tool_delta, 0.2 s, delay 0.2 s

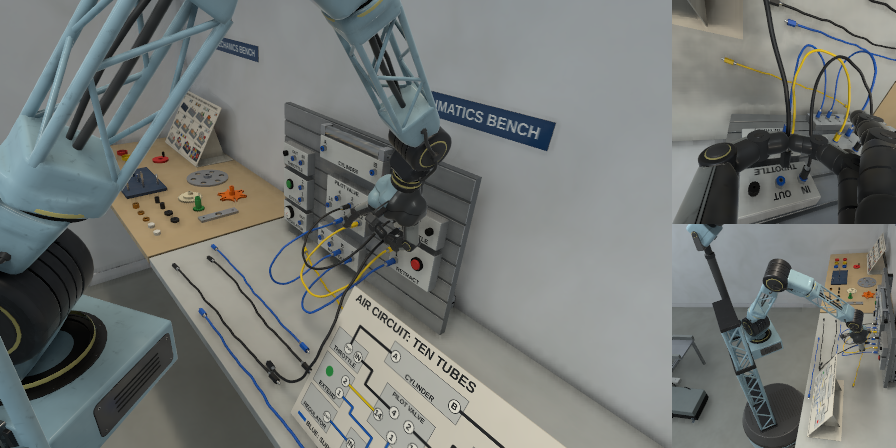R 138 477 795, -6 94 34, -70 -28 65, 0, tips 0 -6 159, 30 95 176, 0 14 160, -30 94 176. Base. Camera 769, 3 49 87, 100 -5 0

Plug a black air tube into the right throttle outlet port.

R473495523501498500500t500517487i500501499m500475483r500500500 B500500500
